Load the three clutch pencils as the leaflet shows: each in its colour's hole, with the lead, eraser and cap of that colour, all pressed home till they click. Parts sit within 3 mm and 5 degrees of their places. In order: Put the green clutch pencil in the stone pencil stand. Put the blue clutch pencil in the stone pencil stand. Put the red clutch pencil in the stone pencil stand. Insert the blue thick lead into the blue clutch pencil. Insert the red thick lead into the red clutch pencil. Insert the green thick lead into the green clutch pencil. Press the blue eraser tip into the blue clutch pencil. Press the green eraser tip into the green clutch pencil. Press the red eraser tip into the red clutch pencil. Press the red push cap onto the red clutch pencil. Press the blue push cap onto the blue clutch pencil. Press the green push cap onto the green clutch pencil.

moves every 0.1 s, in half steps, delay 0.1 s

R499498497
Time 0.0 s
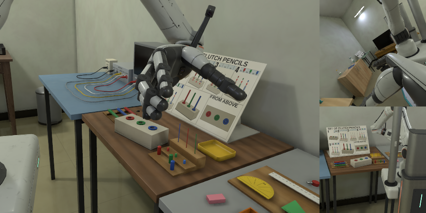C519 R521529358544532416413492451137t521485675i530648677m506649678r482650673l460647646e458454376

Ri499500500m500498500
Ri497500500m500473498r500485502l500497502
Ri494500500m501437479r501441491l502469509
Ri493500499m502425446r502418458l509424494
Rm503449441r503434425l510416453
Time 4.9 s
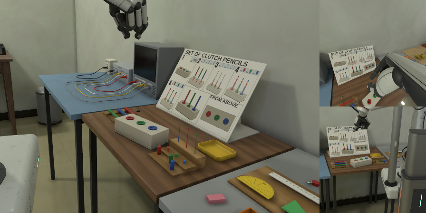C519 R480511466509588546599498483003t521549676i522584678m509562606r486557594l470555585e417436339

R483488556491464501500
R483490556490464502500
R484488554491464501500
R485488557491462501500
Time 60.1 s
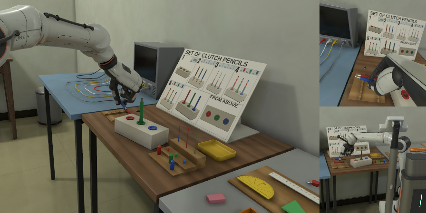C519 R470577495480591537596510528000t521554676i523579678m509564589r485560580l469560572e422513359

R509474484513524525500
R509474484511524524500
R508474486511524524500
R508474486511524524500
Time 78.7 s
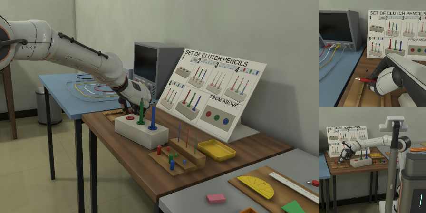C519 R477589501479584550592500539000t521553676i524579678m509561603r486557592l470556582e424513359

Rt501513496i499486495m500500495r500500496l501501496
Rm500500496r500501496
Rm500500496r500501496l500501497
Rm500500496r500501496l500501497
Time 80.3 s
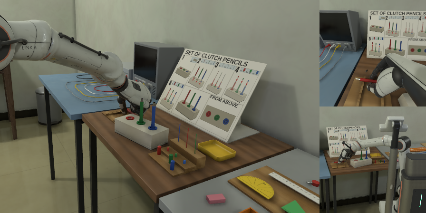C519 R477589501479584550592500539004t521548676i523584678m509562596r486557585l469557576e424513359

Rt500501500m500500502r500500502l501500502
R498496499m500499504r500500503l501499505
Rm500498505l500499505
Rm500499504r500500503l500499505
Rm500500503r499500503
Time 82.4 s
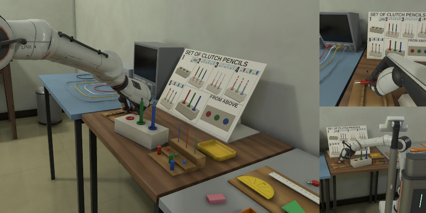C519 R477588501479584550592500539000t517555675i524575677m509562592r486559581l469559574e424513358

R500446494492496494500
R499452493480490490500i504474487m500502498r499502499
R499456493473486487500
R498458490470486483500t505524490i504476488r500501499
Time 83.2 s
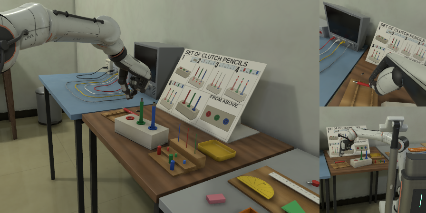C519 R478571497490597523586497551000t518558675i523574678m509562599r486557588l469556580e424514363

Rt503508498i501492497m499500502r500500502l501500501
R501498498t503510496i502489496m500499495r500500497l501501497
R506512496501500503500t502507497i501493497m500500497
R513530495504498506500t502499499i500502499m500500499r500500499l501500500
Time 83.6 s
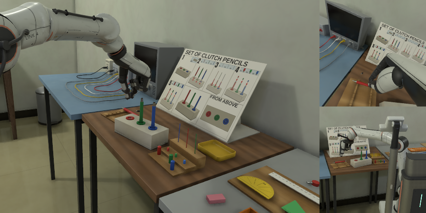C519 R478571497490597523586497551000t520558676i524574678m509561602r486557591l470556582e425514363

R518538493508498508500t502491500i499510500m500500503r500500503l500499502
R518534493508498508500t502490501i499511501m500500503
R511522494t500492501l500500502
R506508496501500503500m500500501
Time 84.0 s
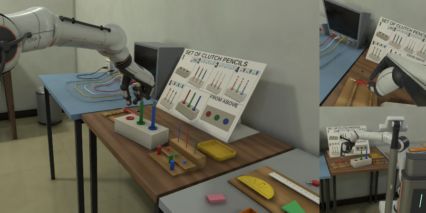C519 R481578496485595526585499553000t522550676i523582678m509562604r486557593l470555584e426514362

hold
hold
Rt500501500
hold
hold
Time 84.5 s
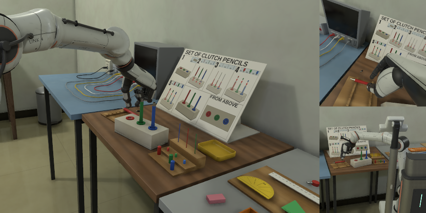C519 R481579496484595526585500553004t521548676i523585678m509562605r486557594l470556585e426514362

R490516513
R483532525
R486538522
R494530510
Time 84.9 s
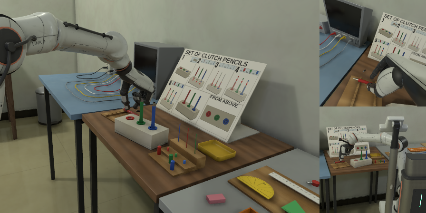C519 R479584499483595526585500553004t521548676i523585678m509562605r486557594l470556585e426515364

R497522501503502499500
R499516497
R499506497
hold
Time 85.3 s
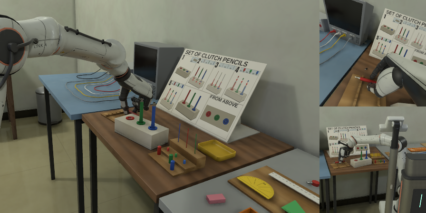C519 R479589500484595527585500552004t521548676i523585678m509562605r486557594l470556585e426515366

hold
Rt500504500i500496500
hold
Rt500504500i500495500
Rt500504500i500495500
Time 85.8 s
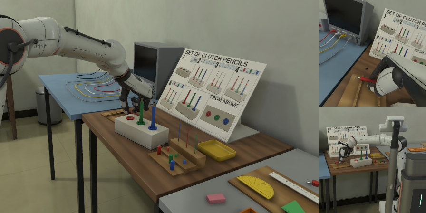C519 R479589500484595527585500552000t521552677i523582679m509562605r486557594l470556585e426515366

Rt501505498i501494498
Rt502517494i503483493m500500496r500501496l501500497
Rt503528489i505473488m500499495r500500496
Rt504530487i506470486m500500495r500500496l501501496
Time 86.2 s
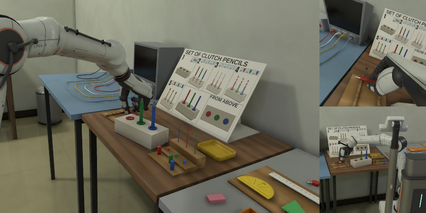C519 R479589500484595527585500552000t521553676i523579678m509562603r486557591l470556583e426515366

Rt504531488m500500495r500500496l501501496
Rt504530488m500500496r500501496
Rm500500496r500501496l500501497
Rm500500496r500501496l500501497
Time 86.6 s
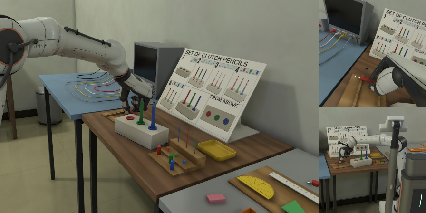C519 R479589500484595527585500552000t521554676i523579678m509562597r486558586l470557578e426515366

Rm500500496r500501496l500501497
R501484498m500500496r500501496l500501497
R500460496m500501496l500501497
R499446493495496496500r499502498
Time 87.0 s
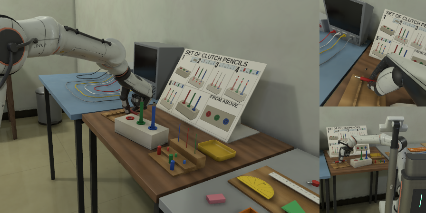C519 R479587500484595527585500552000t521554676i523579678m509562592r486559581l469559574e426515366

R498450495487492490500m500502498
R498458495478490484500
R497460492475488481500r500501499
R496460490474488478500
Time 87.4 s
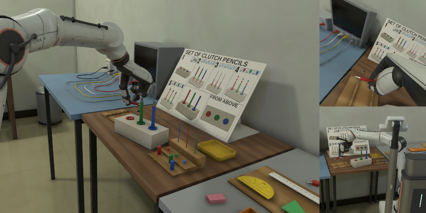C519 R479577498491598515582498557000t521554676i523579678m509564589r485560580l469559573e426515367

R494462489475486477500
R494462489473486476500
R494464489473486476500
R494466489476488475500
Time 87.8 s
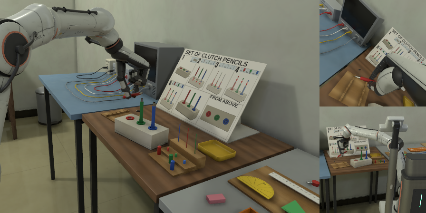C519 R479569495508600497576496565000t521554676i523579678m509564589r486561580l469559573e425517372

R494468484477488473500
R495474481477488473500
R494478478477488473500
R495482476477488473500
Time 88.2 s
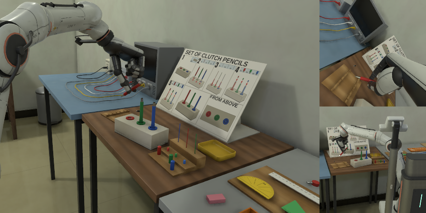C519 R479562490531593480568493573000t521554676i523579678m509564589r486561580l469559573e422518374

R495486472477488471500
R496492468479488472500
R494498463482490471500
R495500461482490471500
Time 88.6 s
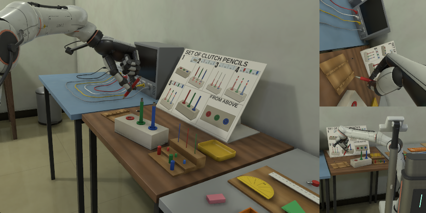C519 R479559484550582472560491579000t521554676i523579678m509564589r486561580l469559572e420517372

R495502459480490470500
R495504459483490469500
R496506457485490470500
R498506458485490470500
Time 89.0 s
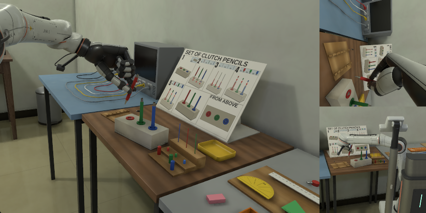C519 R479559476569564467551488585000t521554676i523579678m509564589r486561580l469559572e418514364

R498506458483492467500
R498508458485492468500
R499508461488492471500
R501508468490494476500
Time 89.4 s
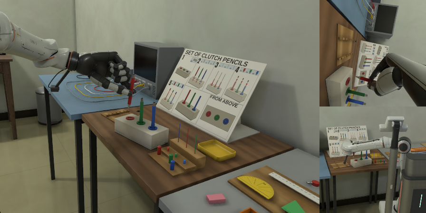C519 R479560467585542467541486590000t521554676i523579678m509564589r486561580l469559572e416512356

R500510480492498484500
R499512487496500490500
R501516492
R500514494
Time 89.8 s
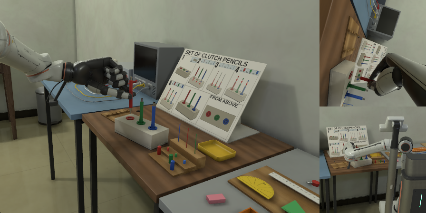C519 R479562463590530468537485592000t521554676i523579678m509564589r486561580l469559572e416512353

hold
R501500498
hold
hold
hold
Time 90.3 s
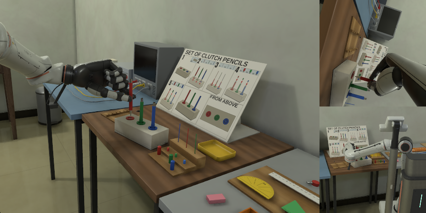C519 R479563463590530468538486591000t521554676i523579678m509564589r486561580l469559572e416512353

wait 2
R497512501
R497526503
R497534501
R500534500
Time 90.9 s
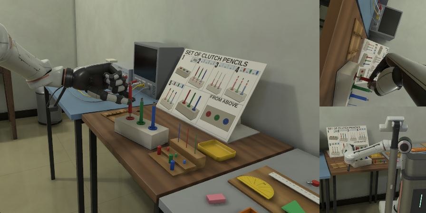C519 R479567463590531468538486591000t521554676i523579678m509564589r486561580l469559572e416512355

R501536498
R501534498
R501526498
R501518498t505530487i505471487
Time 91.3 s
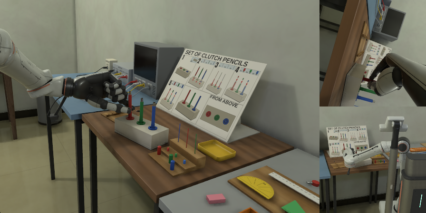C519 R479575463590530468538486591000t521554676i523579678m509564589r486561580l469559572e416513358

R499512497
R499512497
R499518497
R501520498499500502500t506528489i501469486
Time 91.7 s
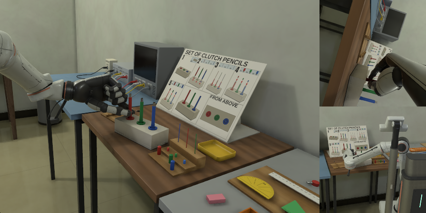C519 R479577463590530468538485591000t520555675i527579678m509564589r486561580l469559572e416513359

R499518497
Rt506528489
R502514496
hold
Rt505521492i502476490
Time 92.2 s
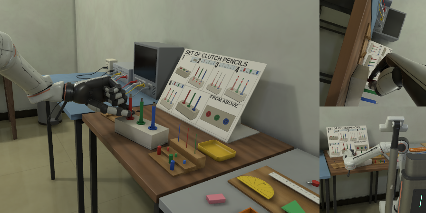C519 R479578464590530468537484591000t517555675i524579678m509564589r486561580l469559572e416513360

R500508496t502507498i500492497
R501502498499500502500t501500500i501500500
R501496498t501499500i501501500
R501492498t501498500i501501500
R499488497t501498500i500502500
R498486499t501496500i500504500m500499502r500499502l500499502
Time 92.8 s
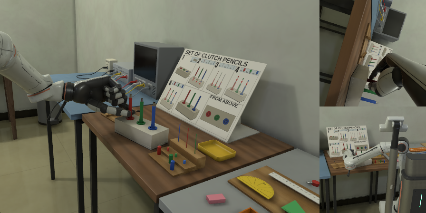C519 R479577464590531468538485591000t517552676i524582678m509564589r486561580l469559572e416513359

R498490499t503496501i499504500m500501505r500496504l500499504
R498494499t503496501i498503500m500500507r500498508l500498504
Rt503498501m499498511r500499506l501498507
Rr500500504l501498506
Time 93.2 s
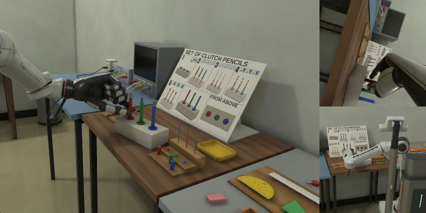C519 R478575464590531468538485591007t520548676i523586678m509564596r486557586l469557577e416513358

R501498498i499500500m500500503r500500503l500501504
Rm500500503r500500503l501500503
hold
Rt500493502i499509502
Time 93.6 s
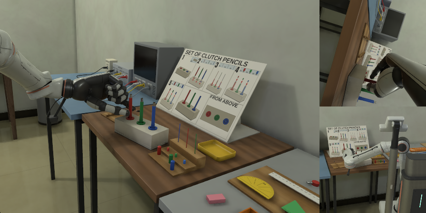C519 R478575464590531468538485591006t521547677i522587679m509562603r486557591l469556583e416513358

Rt500475503i498529503m500500501r500500501
Rt500454501i498547500r500500502
Rt501454498i500548496l500500501
Rt500465496i501531495r500500502
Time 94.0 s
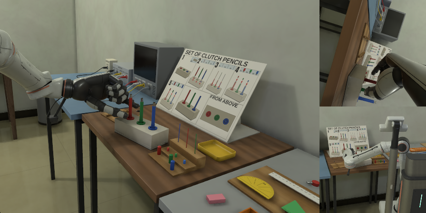C519 R478575464590531468538485591049t521520680i520618682m509562605r486557592l470556584e416513358

Rt500482496
Rt500492498
hold
hold
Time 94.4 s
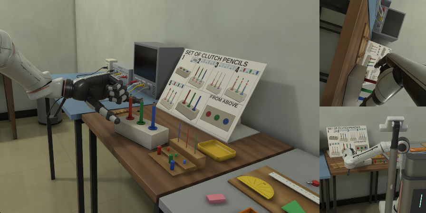C519 R478575464590531468538485591100t521484675i521648677m509562605r486557594l469556585e416513358

hold
R501470498t500503501i500497501
R504442495t500508501i500491501
R514422486t500511501i500488501
R526418479503502503500t500512500i500489500
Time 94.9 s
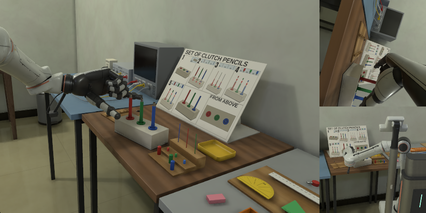C519 R478569464590531468538485591093t521488676i521642678m509562605r486557594l470556585e416512356

R533432473507504514500t500512500i500489500
R535456473511508526500t500512500i500488500
R540470471515510532500t500513500i500488500
R544478467517508531500t500512500i500488500
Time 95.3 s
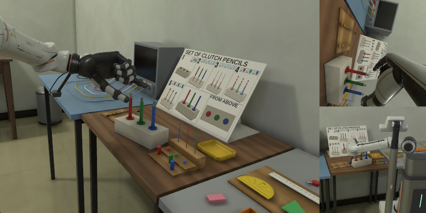C519 R485556458585541467542485589068t522505677i521626678m509562605r486557594l470556585e417511347

R549484460517508531500t500511500i500488494
R552490459517508531500t500509497i500488487
R555492458518508529500t500509490i502488480
R556492454521510528500t501510483i502490486
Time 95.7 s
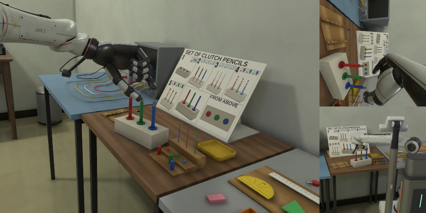C519 R495554451570564468552486585044t522520676i522608671m509562605r486557594l470556585e417511339

R556492454521510528500t500505488i502490493
R556492454521508528500t500504491i501491499
R556494454521510528500t501508494i501488500
R554494453523510527500t502511495i501495500
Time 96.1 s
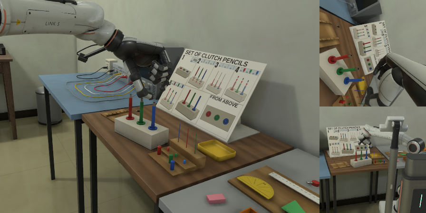C519 R506554441551582474560487579027t522530660i524594657m509562605r486557594l470556585e414511335

R556496454524510525500t502509498i501495500
R553496455523510523500t501506499
R548510457521510522500t500508500
R541524463519508517500t500500499i500497499r500500499
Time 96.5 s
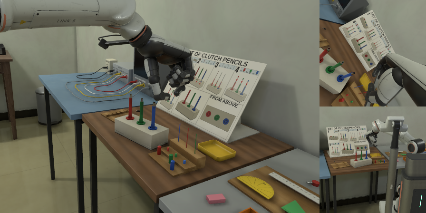C519 R518554431530595487569487571011t524542655i525586657m509562605r486557594l470556585e412511335

R525548478511504509500t501505497i501492496m500500497r500500497l501500497
R506560492t500502500i499500500m500500501r499500500l501500500
R498552499t500504499i500499499m500500501r499500500l501500500
R498532499t499501501i499504501m500500502r500500502l500500501
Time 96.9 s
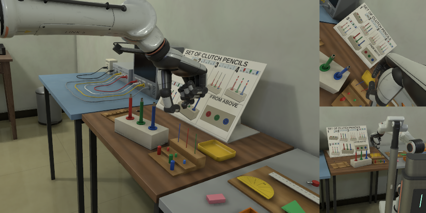C519 R522563428523597494572488568004t525547653i526582655m509562603r486557592l470556583e411511336

R498522499t500501501i500502501
R499520497t500500501
R501512498
hold
